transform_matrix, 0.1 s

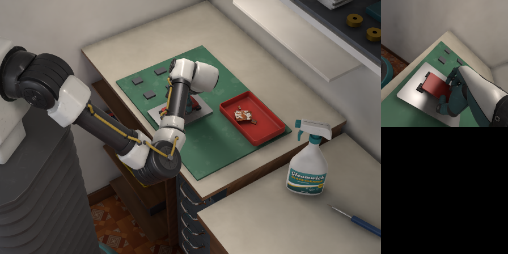R 413 -344 926, 1 0 -100, 60 80 0, 18, tips 17 23 106, 17 70 106, 6 44 74, -10 40 66, -21 39 60. Base. Camera -760 -795 2172, 64 23 -73, 33 -94 -1
matrix: -0.803 0.596 0.007 0.413 0.596 0.803 0.000 -0.344 -0.006 0.004 -1.000 0.926; gripper: 0.018; thumb: 0.017 0.023 0.106; index: 0.017 0.070 0.106; middle: 0.006 0.044 0.074; ring: -0.010 0.040 0.066; little: -0.021 0.039 0.060
base: 0.000 0.000 0.000

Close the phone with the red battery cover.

matrix: -0.803 0.596 -0.001 0.411 0.596 0.803 0.002 -0.344 0.001 0.001 -1.000 0.921; gripper: 0.025; thumb: 0.017 0.019 0.108; index: 0.016 0.075 0.109
